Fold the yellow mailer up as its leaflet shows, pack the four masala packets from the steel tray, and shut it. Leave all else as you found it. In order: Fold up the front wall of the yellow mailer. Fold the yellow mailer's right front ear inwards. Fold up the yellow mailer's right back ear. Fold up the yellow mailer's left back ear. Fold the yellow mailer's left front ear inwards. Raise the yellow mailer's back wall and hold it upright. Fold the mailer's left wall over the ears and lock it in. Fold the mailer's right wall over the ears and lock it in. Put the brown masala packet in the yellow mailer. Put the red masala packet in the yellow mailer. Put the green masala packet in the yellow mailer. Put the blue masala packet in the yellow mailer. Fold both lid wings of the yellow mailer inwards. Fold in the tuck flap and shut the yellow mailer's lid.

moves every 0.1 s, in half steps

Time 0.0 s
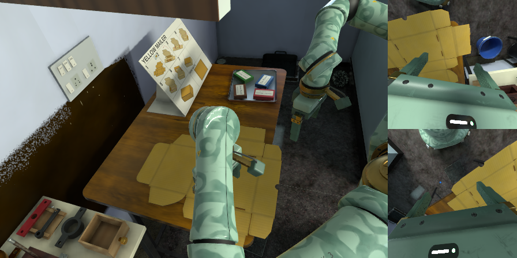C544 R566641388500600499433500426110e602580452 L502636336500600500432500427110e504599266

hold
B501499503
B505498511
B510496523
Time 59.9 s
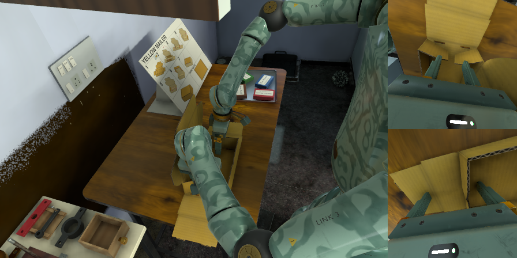C544 R504681416493600501474499404110e552582454 L490667364503599515405498530050e516613289

hold
hold
R497498492 L503524490
R497492492495500502473 L501524485496498498500
R493492487499500511500 L501524480
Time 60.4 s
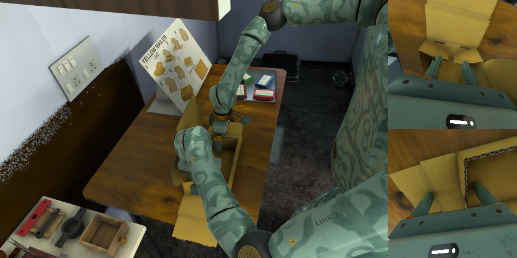C544 R504680415492600500474498404083e552582454 L489667364503599515405498530049e516613288

R490496484506500519460e503502504 L499524477496496498500
R489498478509500525467e500508500 L499526477
R487500477509500525471e498512495 L500526478496496498500
R485498477509500525500e497510492 L499528479
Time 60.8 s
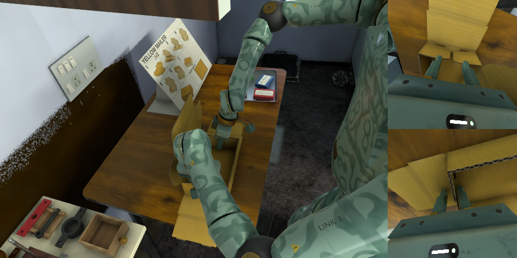C544 R502680411475597506474499403026e551583454 L489666361503599516404498528049e516613286

R488498480507500522500e497510492 L500528482495498497500
R492500489504500513500 L501528485495498497500
L503528490
hold
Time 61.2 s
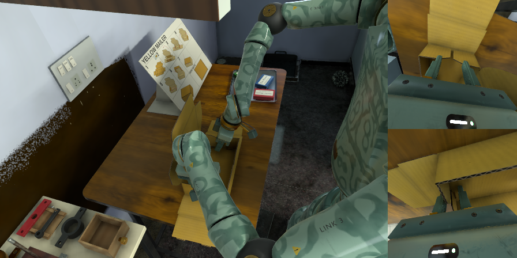C544 R501679409467594509474500404026e551584453 L489666360503599515404499527049e516612285

hold
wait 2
R500500500
hold
hold
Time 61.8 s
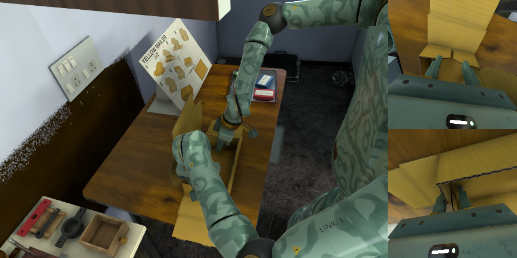C544 R501679409467594509474500404026e551584453 L488666359503599515404499527049e516612285

hold
L498502499500500500500
hold
hold
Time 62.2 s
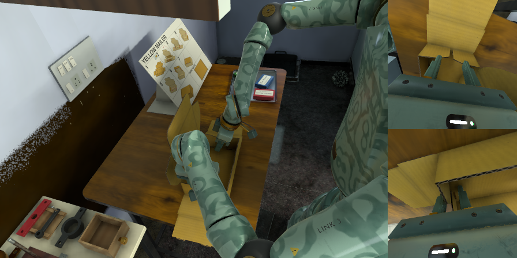C544 R501680409467594509474500404026e551584453 L488666359503599515404498527051e516612285

hold
L500498500500500500500
hold
hold
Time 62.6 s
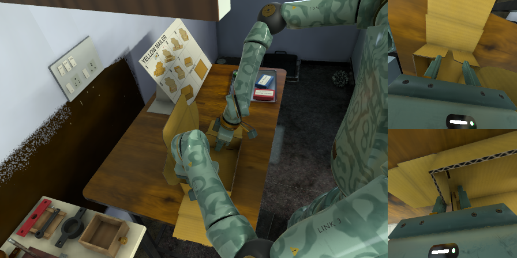C544 R501679409467594509474500404026e551584453 L488665359502599515404498527051e516612285

hold
hold
L500500500500500500500
hold
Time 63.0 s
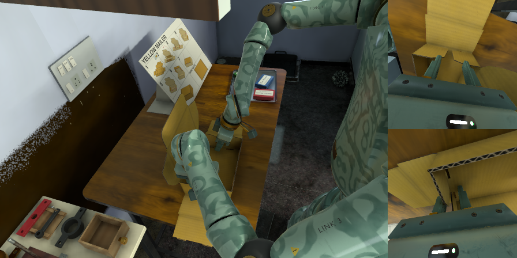C544 R501679409467594509474500404026e551584453 L487665359502599515404498527051e516612285

hold
hold
R500504500 L506518497498500499503
R500508500 L512532495497500496500
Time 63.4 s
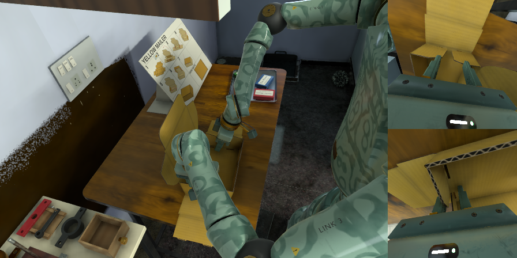C544 R501680409467594509474500404026e551584453 L488665359502599515404497527052e516612285

R501508498 L512536495
hold
L509534496
R497502501500500500474
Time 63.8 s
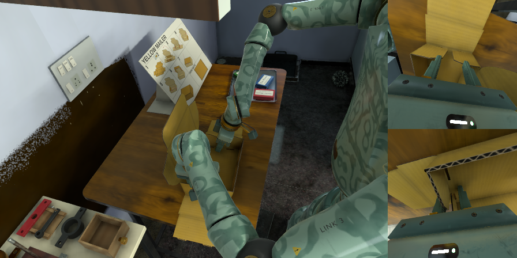C544 R501680409467594509474500404026e551585453 L488665359502599515404498527051e516612285

hold
hold
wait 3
R498504499
R497516501
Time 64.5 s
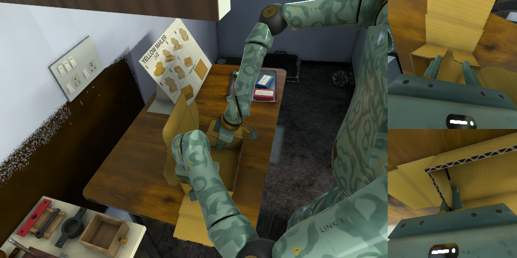C544 R501680409467594509474500403003e551585453 L488665359502599515404498527051e516612285

R495526502
R495528502
hold
hold
R497514501
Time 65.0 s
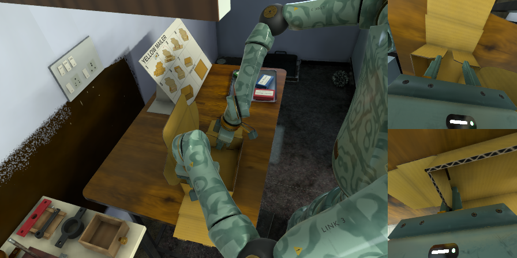C544 R501680409467594509474500403003e551585453 L488665359502599515404498527051e516612285

R499500502500500500528
R500494500
R500486500
R504466497500500496500
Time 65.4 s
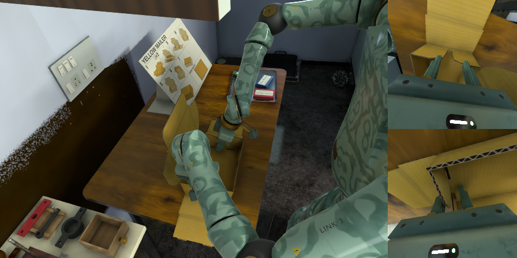C544 R501679409467594509474500403031e551584453 L488665359502599515404498527051e516612285

R509446496499502493503
R516426495498500490500e500436513
R519418494497498489508
R516434495498486487500
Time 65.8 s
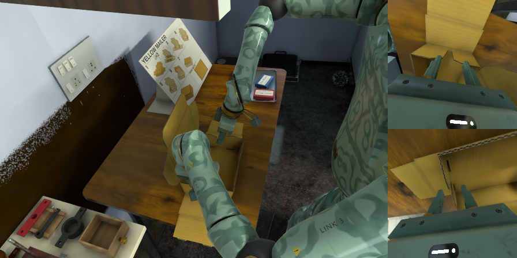C544 R505665408472596508474500403042e552573456 L488665359502599515404498527051e516612285

R512460495501474489508
R505484498502466492500
R504496497502464492507
R503500499504464493500
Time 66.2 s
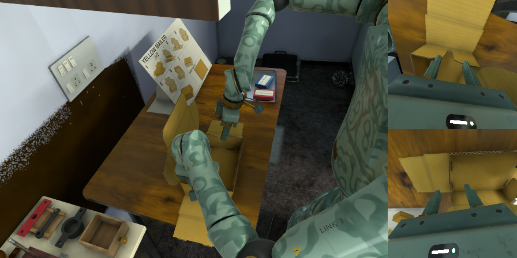C544 R507659408477597503496502400057e553569459 L488665359502599515404498527051e516612285

R502500496503464495508
R502500496503464495500
R503500499501464494508
R503500499502464492500
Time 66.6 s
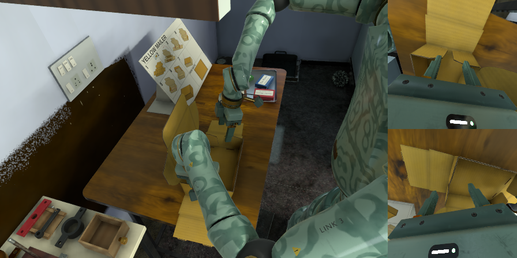C544 R508659407481598499523504403073e554569460 L488665359502599515404498527051e516612285

R503500499504464493507
R501500498503464495500
R501500498502464496506
R500502500500464496500
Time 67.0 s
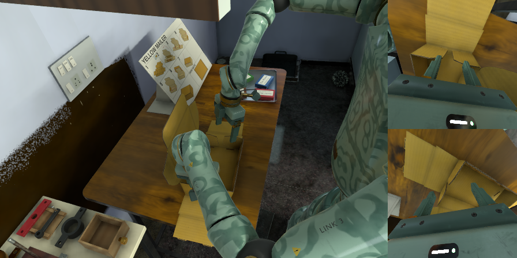C544 R508659407485599496548504412086e555570461 L488665359502599515404498527051e516612285

R498502499500464496505
R496502500499464497500
R496504500498462499505
R497504501498464499500
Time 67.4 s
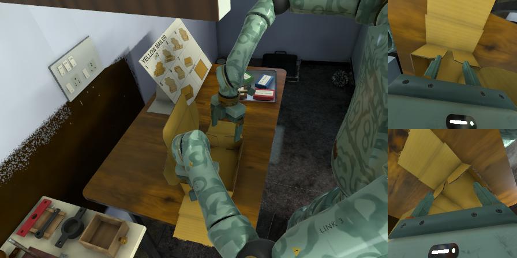C544 R508659407489599492570502428096e555573462 L488665359502599515404498527051e516612285

R496504500498464499505
R496504500499464497500
R496504498499464497506
R496504498498464499500
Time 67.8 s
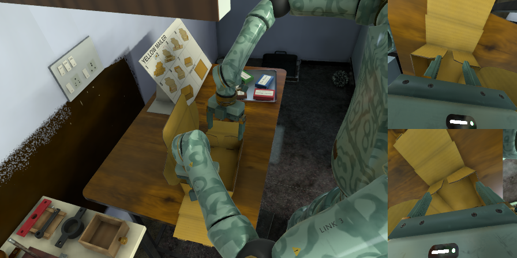C544 R508660407493599489586500449107e556575462 L488665359502599515404498527051e516612285

R496506500498464499504
R496504500499466497500
R496502500501472498500
R498502499500482500500
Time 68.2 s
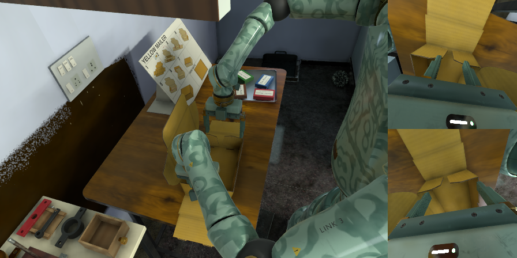C544 R507660407497599487596499471110e556578462 L488665359502599515404498527051e516612285

hold
hold
R503508499503502508500e503494504
R507516499504500513500e505494507
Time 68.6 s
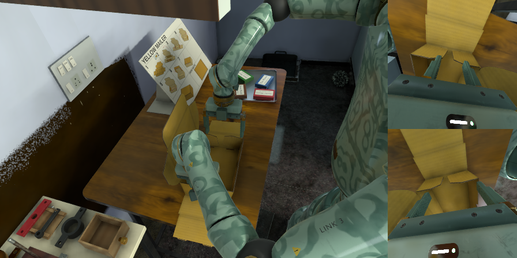C544 R508661407495599487596502474110e556578462 L488665359502599515404498527051e516612285

R507520499503500511500e503504504
R503520499 L509532496496500495500
R498518499 L508524497496500491500
R497514501 L506518497495500488500
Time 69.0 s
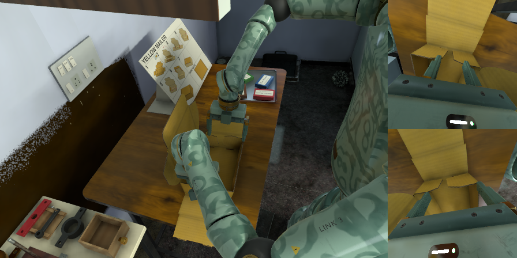C544 R509664406490599488596506474110e557579463 L488665359504599514404500527052e515611285

R492510503 L505516498497500489500
R485510503
R479510505
R480510503499502502500
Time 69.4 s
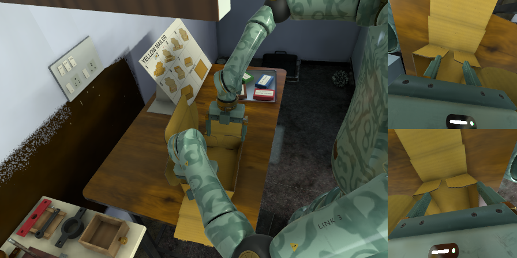C544 R508665407492599488597505474110e556579462 L488665359507599513404503527053e515611286

R485516503497502496500
R488522501497502494500
R491524500499502497500
R494526499500502500500
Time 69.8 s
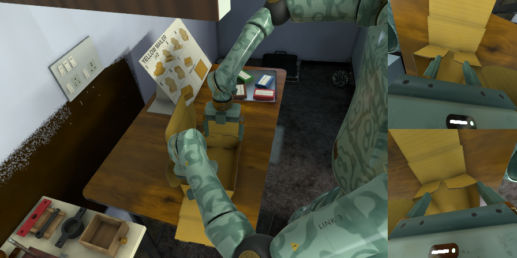C544 R507665407497599487597499475110e555581461 L488665359507599513404504527053e515611286

R494526499
hold
R494526499
hold
L503512499
L514496491
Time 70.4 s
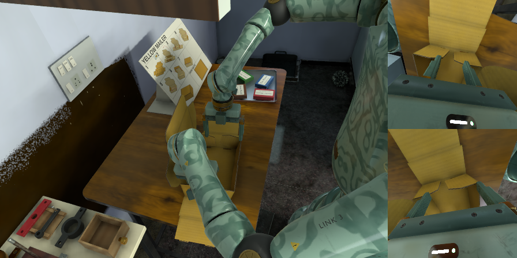C544 R507666407497599487597499475110e555581460 L489665359508599513404504527053e515611286

L524480483498496499508
L522476475500484500500
R497524501499502502495 L512484468500472500506
L504496466501464498500
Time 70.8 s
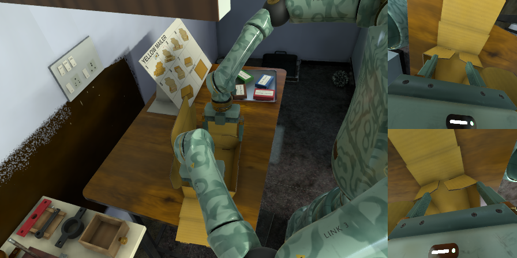C544 R506666407499599486597498475110e555581460 L493661355507599513402504520067e516609279

R492522503501502503494 L498500470501462498507
L496502473500462500500
R492524503501502507496 L499502472500462500507
L497502471500462500500
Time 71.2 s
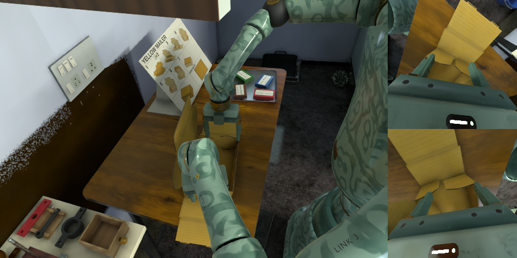C544 R506666407500599486597496475099e555581460 L493661348502599515401504488081e518608272

L497502471498464499506
L496502473499462497500
L495504475501462498504
L493504478500462500500
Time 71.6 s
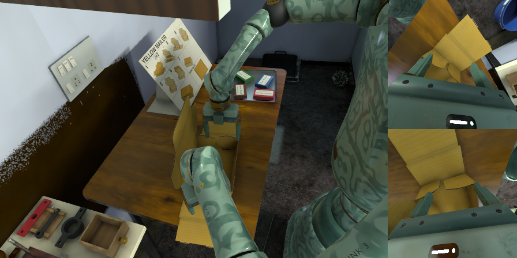C544 R506666407500599485597496475099e555581460 L493661342499599515408505462091e520606266

L490506484499462497504
L489506487499462497500
L488508489499462497503
L487508491499464497500
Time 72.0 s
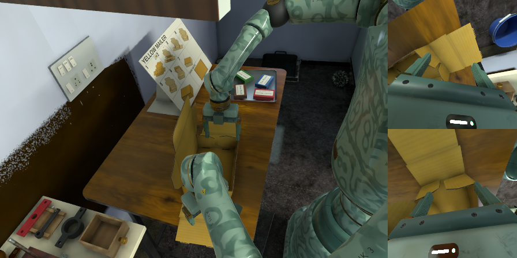C544 R506666407500599485597496475099e555581460 L491662339496599514422506438098e521606264

L485508494499464497503
L485508494497462496500
L485508494497462496504
L485508494499462497500
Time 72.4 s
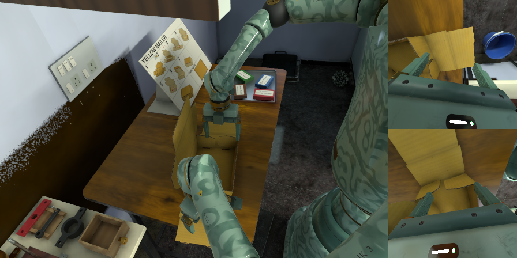C544 R506666407500599485597496475099e555581460 L489664337495599512439506421105e520606265

L485508494499462497505
L485510494499462497500
L487514495497464496500
L489536494496472495500
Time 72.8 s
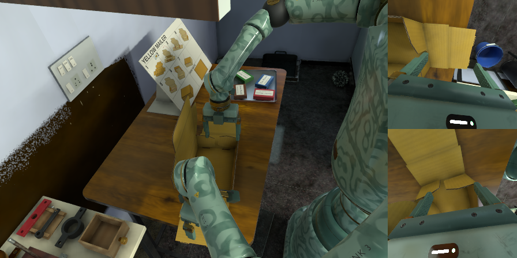C544 R506666407500599485597496475099e555581460 L486666336494599509466507406110e520606266

L493558496495480497500
L498566499494494499500
L500562500493504501500
L502544501
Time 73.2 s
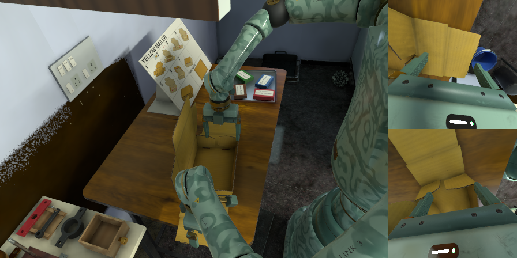C544 R506666407500599485597496475099e555581460 L485678335495600504473503404110e521611270

L500528500
L498518499
L497516501
hold
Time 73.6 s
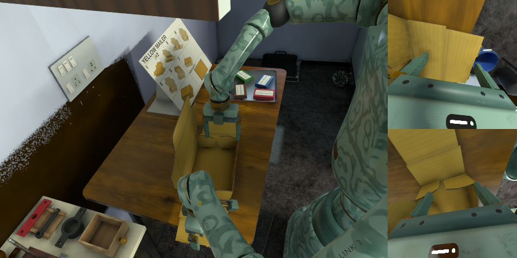C544 R506666407500599485597496475099e555582460 L485682335495600505472503404110e522613271

hold
hold
R496526503503502504500 L499510502503496499500
R495528502501502503500 L498506504511494497500
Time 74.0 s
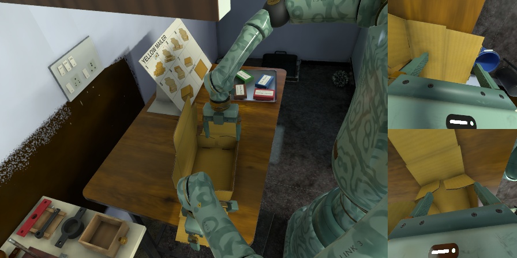C544 R506666407501599486597495475098e555582459 L485682335496600507473506404110e522613270

L498502504515492497500
R492528503502502505493 L497496505518490496500
L498488508523490494500
R496528503 L497482510529492492500
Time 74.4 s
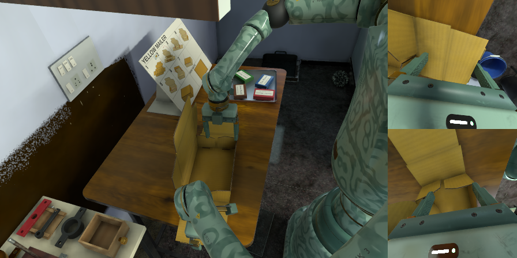C544 R505666407502599485596495474091e554582459 L486681337499598521479520404110e525613266

L495474509528496494500
L497466510522498496500
L501460516513500496500
L503456524505500498500
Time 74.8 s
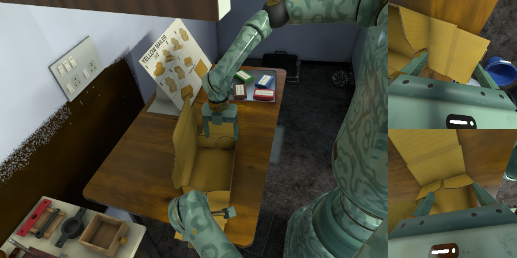C544 R505666407501599486596495474091e554582459 L485674337501594535482535408110e527610261

L505456534
L507462535501498503500
L507468539
L507472547497500501500
